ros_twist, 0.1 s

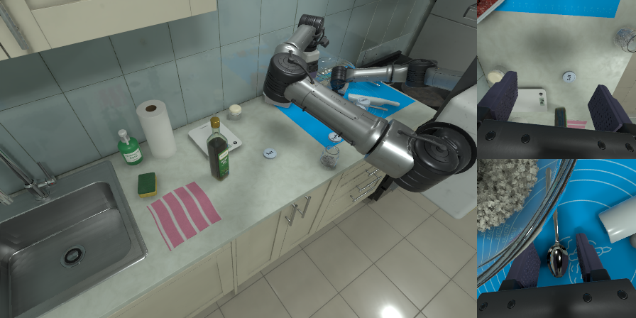R 663 -315 944, 20 -47 -86, -92 -40 0, 50. L 584 73 1225, 1 -1 -100, -99 13 -1, 94. Base. Camera -57 773 1756, 56 -36 -75, -54 -84 -1

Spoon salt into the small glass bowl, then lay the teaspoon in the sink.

right_twist: {linear: {x: 0.000, y: 0.000, z: 0.000}, angular: {x: 0.00, y: 0.00, z: 0.00}}
right_gripper: {position: 0.047}
left_twist: {linear: {x: 0.000, y: 0.000, z: 0.000}, angular: {x: 0.00, y: 0.00, z: 0.00}}
left_gripper: {position: 0.094}
cmd_vel: {linear: {x: 0.000, y: 0.000}, angular: {z: 0.00}}
